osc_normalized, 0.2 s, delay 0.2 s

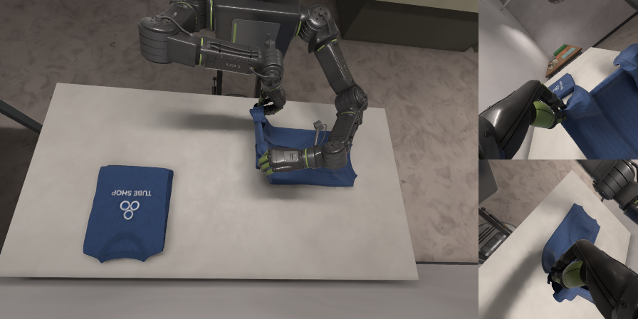R 320 47 1029, 0 -38 -93, 0 93 -38, 0, tips 12 35 125, 20 48 125, 4 51 125, -13 48 122, -28 49 109. L 545 47 1030, 0 -38 -92, 0 92 -38, 3, tips 15 -34 126, 25 -51 126, 4 -53 127, -13 -48 122, -28 -49 109. Base. Camera 772 -104 1740, -31 9 -95, -2 99 10

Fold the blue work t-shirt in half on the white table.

[0.000, 0.016, -0.001, 0.000, 0.000, 0.000, 1.00, 0.000, 0.000, 0.000, 0.000, 0.000, 0.000, 0.000, 0.000, 0.000, 0.000, 0.000, 0.000, 0.000, 0.000, 0.000, 0.000, 0.016, -0.001, 0.000, 0.000, 0.000, 1.00, 0.000, 0.000, 0.000, 0.000, 0.000, 0.000, 0.000, 0.000, 0.000, 0.000, 0.000, 0.000, 0.000, 0.000, 0.000, 0.000, 0.253, 0.000]
